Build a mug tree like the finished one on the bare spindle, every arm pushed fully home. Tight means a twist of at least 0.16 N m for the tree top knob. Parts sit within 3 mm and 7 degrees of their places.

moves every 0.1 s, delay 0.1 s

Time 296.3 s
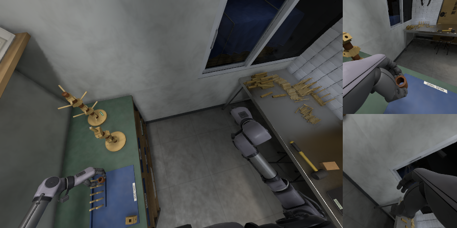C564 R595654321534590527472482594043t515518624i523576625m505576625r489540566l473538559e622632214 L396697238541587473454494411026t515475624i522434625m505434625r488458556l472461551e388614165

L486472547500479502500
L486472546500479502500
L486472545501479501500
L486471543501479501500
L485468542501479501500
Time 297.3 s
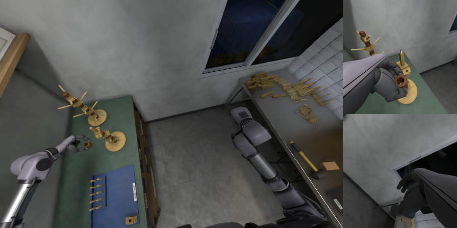C564 R595654321534590527472482594043t515518624i523576625m505576625r489540566l473538559e622632214 L380665283545589507527494404026t515475624i522434625m505434625r488458556l472461551e383612176

L484463525503480500500
L487469520503484500500
L490477514503488500500
L495488507503493500500
L499496502
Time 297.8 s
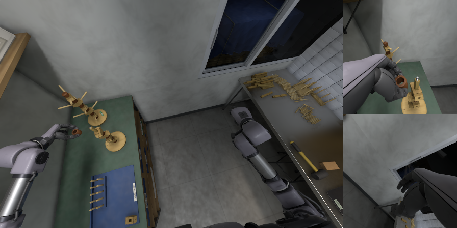C564 R595654321534590527472482594043t515518624i523576625m505576625r489540566l473538559e622632214 L373649295540588524554498416026t515475624i522434625m505434625r488458556l472461551e383613181

L500500500
hold
hold
hold
L505501503499500502500t502484496r500499499l500499499
L509500506498500504500
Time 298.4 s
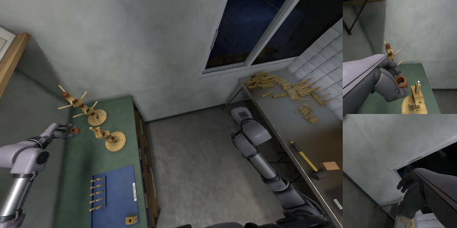C564 R595654321534590527472482594043t515518624i523576625m505576625r489540566l473538559e622632214 L372648295539588526556500417026t515475624i522434625m505434625r488458556l472461551e383613181

L512500508497500505500
L512500508497500505500
L517500511497500505500
L521500514498500505500
L520500513
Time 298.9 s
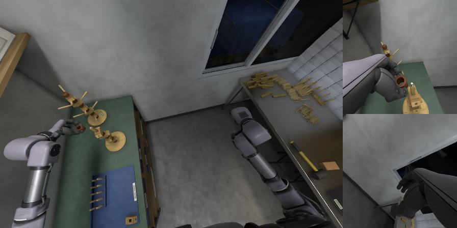C564 R595654321534590527472482594043t515518624i523576625m505576625r489540566l473538559e622632214 L379648300531592522556500417026t516475624i522434625m505434625r488457556l472460551e391625189

L514501509
L507502505
L504505503
L501509501
L500513500
